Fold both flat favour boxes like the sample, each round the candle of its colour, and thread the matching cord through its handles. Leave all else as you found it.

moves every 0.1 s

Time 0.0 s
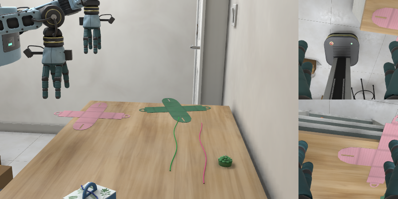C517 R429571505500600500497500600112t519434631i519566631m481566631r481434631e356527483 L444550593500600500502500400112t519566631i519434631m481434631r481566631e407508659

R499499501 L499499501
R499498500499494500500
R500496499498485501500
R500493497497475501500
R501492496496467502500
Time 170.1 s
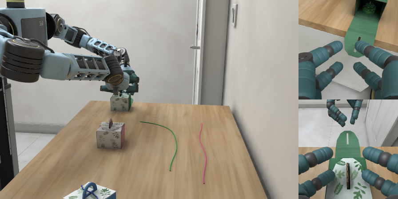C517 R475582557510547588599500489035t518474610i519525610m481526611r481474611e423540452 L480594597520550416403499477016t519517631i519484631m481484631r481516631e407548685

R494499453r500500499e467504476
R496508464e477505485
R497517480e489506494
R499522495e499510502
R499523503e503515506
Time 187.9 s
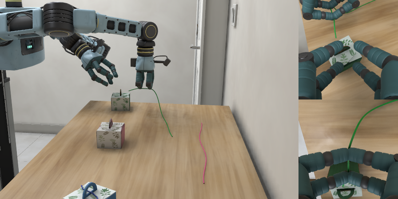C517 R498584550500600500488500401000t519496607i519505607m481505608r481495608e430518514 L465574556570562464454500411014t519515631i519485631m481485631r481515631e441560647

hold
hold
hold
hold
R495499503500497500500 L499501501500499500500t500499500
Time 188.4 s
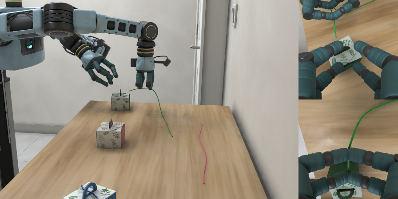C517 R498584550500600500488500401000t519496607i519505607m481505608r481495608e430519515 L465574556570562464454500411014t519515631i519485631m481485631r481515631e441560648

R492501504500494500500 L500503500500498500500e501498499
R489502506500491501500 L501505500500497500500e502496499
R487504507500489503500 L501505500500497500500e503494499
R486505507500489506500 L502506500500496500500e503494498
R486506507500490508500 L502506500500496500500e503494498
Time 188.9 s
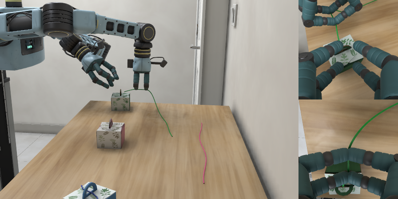C517 R493586553496600500501500400000t519496607i519505607m481505608r481495608e430519514 L466576556571562467458500409013t519514631i519485631m481485631r481515631e441559647

R487507505500492510500 L504507500499496500500e502495497
R487507505500493511500 L504507500499496500500e502495497
R487508505500494512500 L506507499500496500500e502496498
R486508505500494513500 L507507499500496500500e501497496
R485507505499495513500 L507507498500496500500e501498496
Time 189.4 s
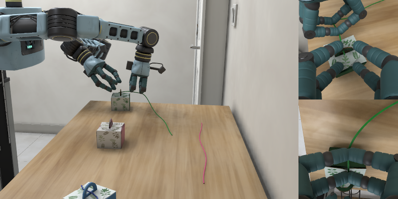C517 R489589554481598499510501401000t519496607i519505607m481505608r481495608e432522519 L468579555573562471463500407013t519514631i519485631m481485631r481515631e442557645

R485506505499495513500 L507507498e501497496
R485504504499496510500 L507506498500497500500e502495497
R486502503500496508500 L506504499e502494498
Le502495499
L501501500
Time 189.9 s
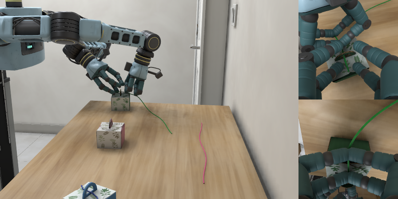C517 R483591556468595497516502401000t519496607i519505607m481505608r481495608e433525523 L471581555574562474467500406013t519514631i519485631m481485631r481515631e443555644

R497499501
hold
hold
R498499500
hold
hold
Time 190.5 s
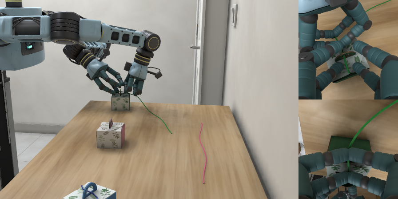C517 R483591556467594497516503401000t519496607i519505607m481505608r481495608e433525523 L471582555574562474467500406013t519514631i519485631m481485631r481515631e443555644

hold
Lt500495500i500505500m500504500r500496500
hold
Lt500495500i500505500m500504500r500496500
Lt500495500i500505500m500504500r500496500
Lt500495500i500505500m500504500r500496500
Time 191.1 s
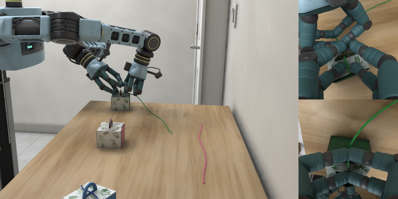C517 R483591556467594497516503401000t519496607i519505607m481505608r481495608e433525523 L471582555574562474467500406003t519509631i519490631m481489631r481511631e443555644

Li500505500m500504500r500496500
Lt500495500i500505500m500504500r500496500
Lt500494499i500506499m500505500r500495500
Lt500494499i500507499m500505500r500495500
Lm500506499r500494499
Lm500508499r500493499
Lt499489495i500517492m500515493r500485493
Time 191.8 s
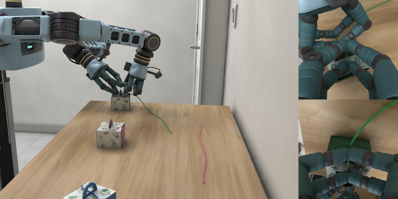C517 R482590556467594497516503401000t519496607i519505607m481505608r481495608e433525523 L471581555574562474467500406000t519505633i519493634m481493633r481507633e443555644

Lt499478487i500532479m500530480r500470480
Lt500469478i500544462m500542464r500458464
Lt500467474i500547456m500543459r500456459
Rt500508492i500485485m500486485r500515485 Lt500468475m500543460
R499500500t500496498i500499495m500499495r500501495 Lr500457460
Rt500485502i500514501m500514501r500486501 Lt500469476
Rt500485503i500518503m500518502r500482502
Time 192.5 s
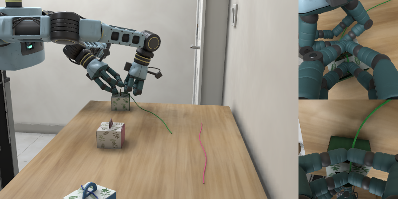C517 R483591556467594497516503401000t519493606i519505606m481506606r481494606e433526523 L471582555574562474467500406000t519502631i519494633m481496632r481505632e443555644

Rt500487503i500516503
hold
hold
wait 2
R499500501
R499501500 L499499500499500499500
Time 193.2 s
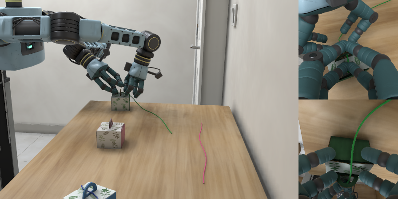C517 R483591556467594497516503401030t519477609i519523609m481523609r481477609e433526523 L471582555574562474467500406000t519502631i519494633m481496632r481505632e443555644

R499502500 Le502494500
R499503500 L496498500
R500503500 L492498500e504489498
L483499502500499501500e504488497
L475500506501499503500e505485498
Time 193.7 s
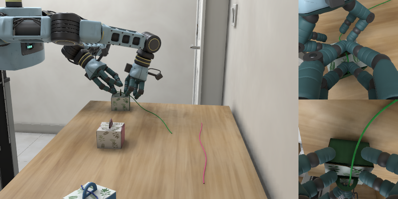C517 R483592556467594497516503401030t519477609i519523609m481523609r481477609e433526524 L469581555575561473467499406000t519502631i519494633m481496632r481505632e444552644

R499501500 L470502513503500507500e506481502
L470503519504500511500e507477507
L473506525505500514500e507476513
Rm500501501 L477507528506500516500e505482517
L481509530506500517500
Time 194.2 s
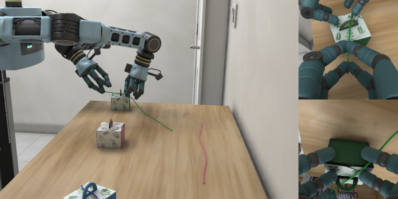C517 R483592556467594497516502401030t519477609i519523609m481523608r481477609e433526524 L459583561567570476467499406000t519502631i519494633m481496632r481505632e447543647

L484511530506500518500
L486516529506500518500
L488523527506500517500
Rm500502502 L491526522506500515500
L494526516505500511500
